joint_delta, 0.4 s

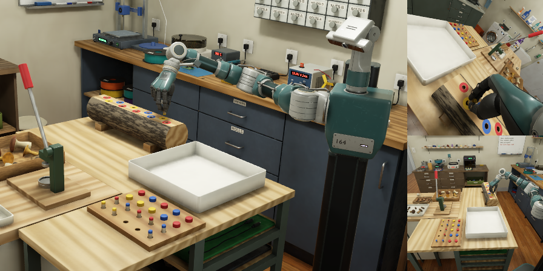R joints 92 134 -71 75 112 -87 -51, 71 -694 160, -1 0 -100, 100 -8 -1, 4, tips 15 37 124, 23 54 125, 7 56 125, -10 43 57, -21 42 52. Torso joints 617. Base. Camera 1940 121 800, -89 -31 -34, -35 93 6

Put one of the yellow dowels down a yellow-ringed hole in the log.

R500496499498499502501496t500505499i499497499m500497499r500500500l500500500 B500500500
